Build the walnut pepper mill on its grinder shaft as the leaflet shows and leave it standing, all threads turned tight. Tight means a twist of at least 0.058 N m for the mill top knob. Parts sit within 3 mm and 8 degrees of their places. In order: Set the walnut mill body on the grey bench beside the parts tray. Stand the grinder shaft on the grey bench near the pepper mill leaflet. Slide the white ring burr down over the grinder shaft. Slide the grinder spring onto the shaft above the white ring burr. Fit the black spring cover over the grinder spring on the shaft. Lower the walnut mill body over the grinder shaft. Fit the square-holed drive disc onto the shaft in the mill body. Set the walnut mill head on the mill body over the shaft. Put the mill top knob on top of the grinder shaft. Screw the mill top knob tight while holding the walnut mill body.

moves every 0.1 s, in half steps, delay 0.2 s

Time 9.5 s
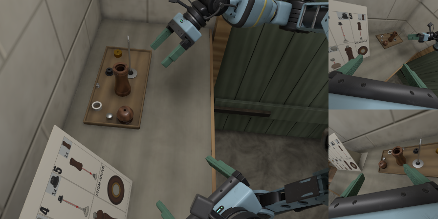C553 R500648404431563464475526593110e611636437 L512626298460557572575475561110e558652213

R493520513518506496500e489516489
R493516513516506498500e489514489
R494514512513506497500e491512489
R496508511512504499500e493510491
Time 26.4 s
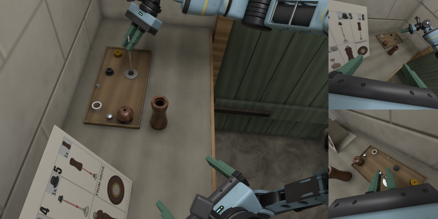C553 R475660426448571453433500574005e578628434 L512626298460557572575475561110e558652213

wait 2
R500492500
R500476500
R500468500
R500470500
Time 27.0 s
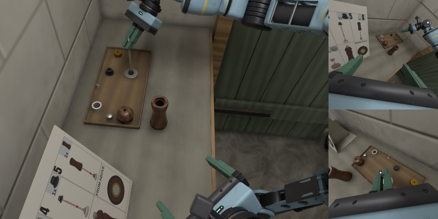C553 R475658426448571453433500574004e578627434 L512626298460557572575475561110e558652213

R500478500
R500488500
hold
hold
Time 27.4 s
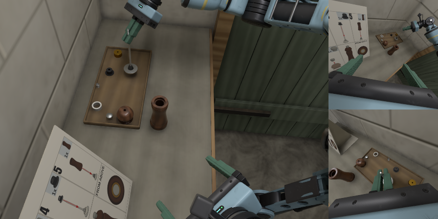C553 R475653426448571453433500574004e578626435 L512626298460557572575475561110e558652213

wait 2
R519496485
R542492469e544514514
R564490455
R575488444500498500500
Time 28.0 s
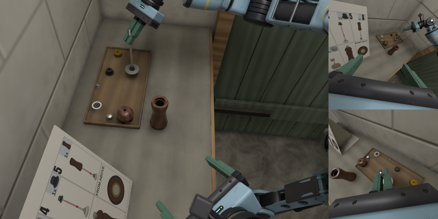C553 R479652422448571453433500574004e583627437 L512626298460557572575475561110e558652213

R583486437500496500500
R585486436499496498500
R585486433499496498500
R584486432
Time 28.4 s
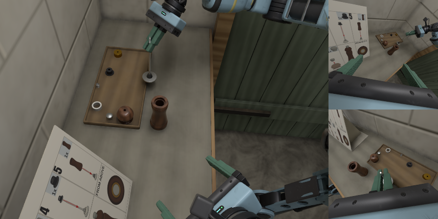C553 R497649409449572453432500573004e601626443 L512626298460557572575475561110e558652213

R579488425500496500500e560478514
R571492419
R555496408497496500500
R539500401497496500500
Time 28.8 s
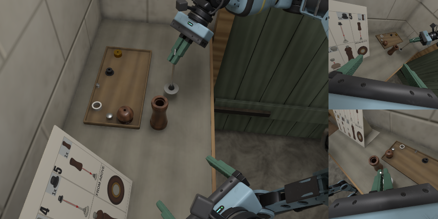C553 R514647393450572452430499572004e613621446 L512626298460557572575475561110e558652213

R517504395500496500500
R499506394500496500500
R480510396
R467514396500496500500
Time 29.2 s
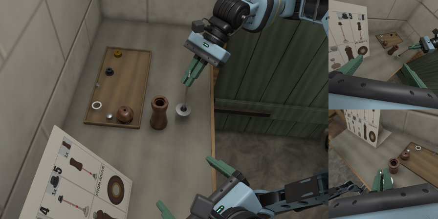C553 R519648371451571450428500570004e607629442 L512626298460557572575475561110e558652213

R459516400500496500500
R456516402
R462514413500498500500
R468514426
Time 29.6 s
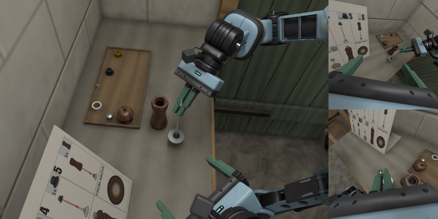C553 R511651349452571449427500568004e588644426 L512626298460557572575475562110e558652213

R476516447500498500500
R486522466
R492526481
R496530488
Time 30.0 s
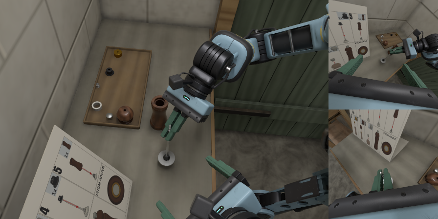C553 R505655336453572448426500567004e579648415 L512626298460557572575475561110e558652213

R498530494
R499528498
R500516500
R501508502
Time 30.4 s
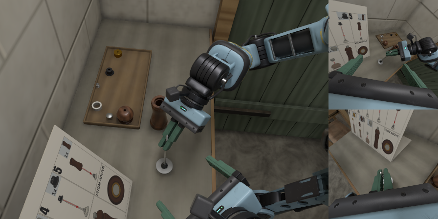C553 R505661334453571448426500567004e581651414 L512626298460557572575475561110e558652213

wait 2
R500504500
R500502500502500499540
hold
R500500500
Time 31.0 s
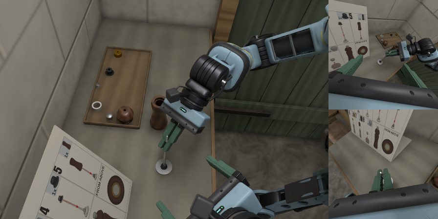C553 R505661334453571448426500567004e581651414 L512626298460557572575475561110e558652213

hold
hold
hold
R502498503
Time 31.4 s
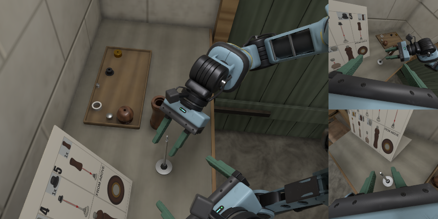C553 R505661334453571448426500567044e581651414 L512626298460557572575475561110e558652213

R514494517500502500500
R527490535500506500500
R530482555500508500500
R523480566500510497500
